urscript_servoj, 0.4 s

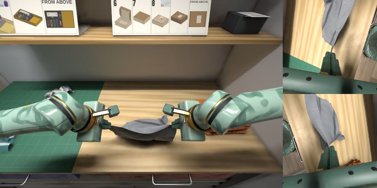R joints 105 46 -106 141 82 -84 34, 397 -124 985, 42 20 -89, 91 -1 42, 2. L joints 69 46 -69 141 89 -112 30, 395 126 983, 41 -20 -89, -91 1 -42, 2. Torso joints 326. Base. Head 0 43. Camera 154 0 1367, 73 0 -68, 0 -100 0
servoj([1.8279, 0.8111, -1.8524, 2.4584, 1.4298, -1.4686, 0.5909]) # right
rq_move(250) # right
servoj([1.1960, 0.8022, -1.1963, 2.4640, 1.5616, -1.9602, 0.5165]) # left
rq_move(251) # left
set_torso([0.326])
set_base([0.000, 0.000, 0.0000])
set_head([0.0014, 0.7499])

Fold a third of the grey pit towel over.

servoj([1.9273, 0.8121, -1.7866, 2.3956, 1.4641, -1.4956, 0.5275]) # right
rq_move(248) # right
servoj([1.3000, 0.7674, -1.1212, 2.4007, 1.5883, -2.0141, 0.4704]) # left
rq_move(248) # left
set_head([0.0018, 0.7510])
